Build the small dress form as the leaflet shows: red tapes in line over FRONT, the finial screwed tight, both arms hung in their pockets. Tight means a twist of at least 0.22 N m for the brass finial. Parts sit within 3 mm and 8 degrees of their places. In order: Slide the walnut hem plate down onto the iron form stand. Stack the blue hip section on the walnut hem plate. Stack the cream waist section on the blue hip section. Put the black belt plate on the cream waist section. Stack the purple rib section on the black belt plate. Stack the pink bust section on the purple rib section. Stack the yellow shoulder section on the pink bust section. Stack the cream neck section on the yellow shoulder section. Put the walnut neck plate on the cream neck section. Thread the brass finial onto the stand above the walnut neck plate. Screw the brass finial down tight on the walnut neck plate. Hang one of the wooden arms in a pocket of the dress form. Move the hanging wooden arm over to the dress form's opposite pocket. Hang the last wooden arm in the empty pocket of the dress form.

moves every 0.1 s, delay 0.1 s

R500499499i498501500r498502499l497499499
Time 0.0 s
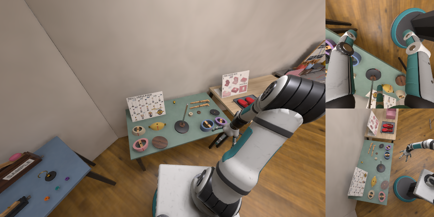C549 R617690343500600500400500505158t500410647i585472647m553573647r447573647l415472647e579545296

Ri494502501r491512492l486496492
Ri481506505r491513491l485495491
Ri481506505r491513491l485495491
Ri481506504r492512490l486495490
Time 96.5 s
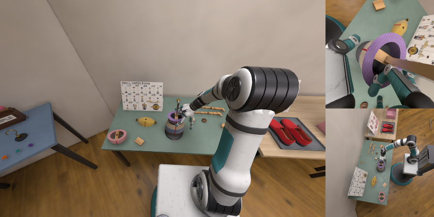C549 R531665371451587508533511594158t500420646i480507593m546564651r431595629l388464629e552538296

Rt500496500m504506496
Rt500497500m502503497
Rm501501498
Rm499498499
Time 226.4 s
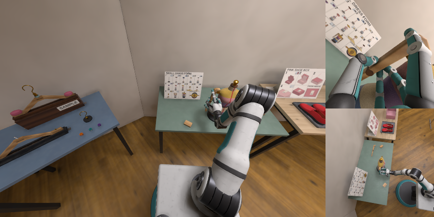C549 R606662418503498600600503497016t500481646i589471645m509512646r492511645l411471645e584570321

Rt499533475
Rt499533475
Rt499533475
Rt499526483m502479490r499482491
Rt500510496m500494498r500494498
Rt500499500m501500500r499500500
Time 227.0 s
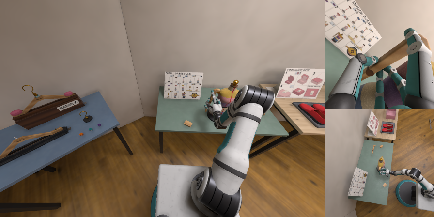C549 R606663418503497600600503497017t500480647i589471645m509512646r492512645l411471645e584571322

Rm501500500r499500500
Rt500500499m501500499r499500499
Rt500500499m501500499r499500499
Rt500498499m502502500r497502500
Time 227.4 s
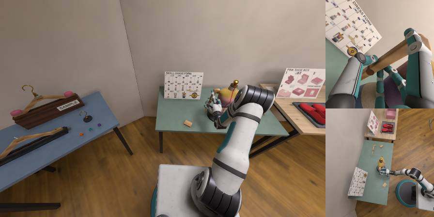C549 R606664418503498600600503497020t500478647i589471645m509514646r492513645l411471645e584571321

Rt500494499i508497496m506507500r493507500l492497496
Rt500494499i513496492m506508500r493508501l485495491
Rt500497500i513496492m504506500r496506501l484495490
Rt500501501i513496491l486495490
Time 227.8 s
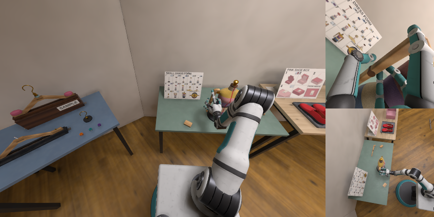C549 R606664418503498600600503497035t500472646i598468641m514520646r486520646l401468640e584571321

Ri510497493m500501501l491497493
Ri508497493m500500501l493498494
Ri506498495
hold
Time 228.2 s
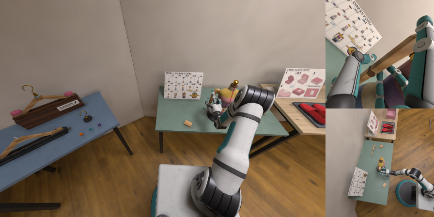C549 R606664418503498600600503497036t500474647i609465632m515521647r485521646l389464631e584571321

R500499498t500498500m501501500r499502501
R500499491499500500500t500495500m503504500r497504501
R499499482497500500500
R498497473493500498500
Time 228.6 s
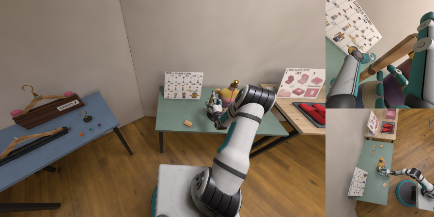C549 R606664416503499600600503497042t500471647i613463629m517523647r483523647l388464630e585570321

R496495470489499495500
R493490477485499489500
R489486487481498482500
R486483492478497478500
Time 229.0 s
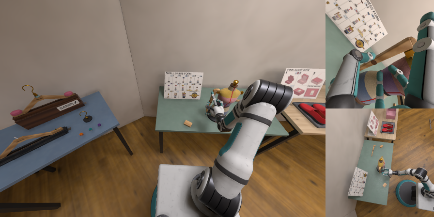C549 R603661405503520598599487499046t500469647i613463629m518525647r482525647l388464629e579555310

R485482493478495476500
R485480494478494476500
R485479496478493475500
R486478497478492475500
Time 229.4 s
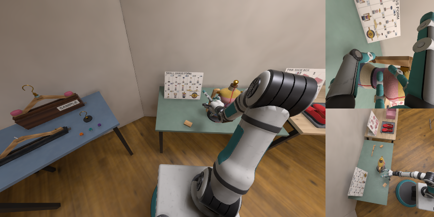C549 R597655403507545589590458514046t500469647i613463629m518525647r482525647l388464629e569543299

R486478499478491476500
R487477501478490477500
R488478502479490478500
R492481503484492482500
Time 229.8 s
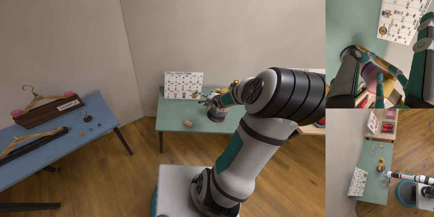C549 R591645403518569571563437545046t500469647i613463629m518525647r482525647l388464629e557534286

R494487503487494487500
R496490503489495490500
R496490503489495491500
R496486506486493488500
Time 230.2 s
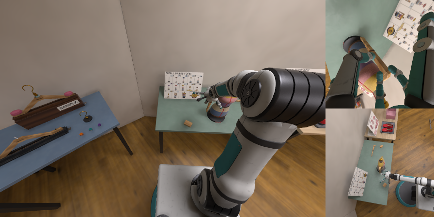C549 R590641404524575561549436559046t500469647i613463629m518525647r482525647l388464629e555534286

R495482510481490484500
R497480514477489481500
R501482517474490481500
R505484519472492483500
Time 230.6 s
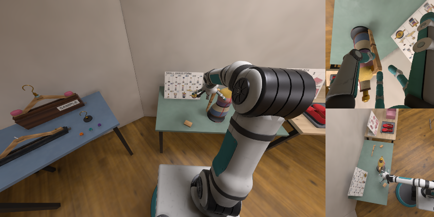C549 R588634409536583542525448582046t500469647i613463629m518525647r482525647l388464629e553536291

R508488520471493485500
R511491519473495488500
R512495517475496491500
R510497512481498493500
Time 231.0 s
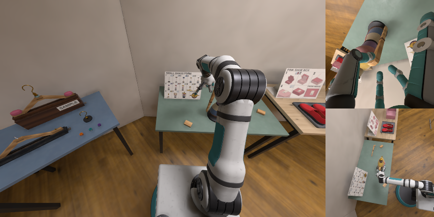C549 R593629417551585507507487599046t500469647i613463629m518525647r482525647l388464629e552550314

R507498507488499496500
R504498503493500498500
R503499500497500499500
hold
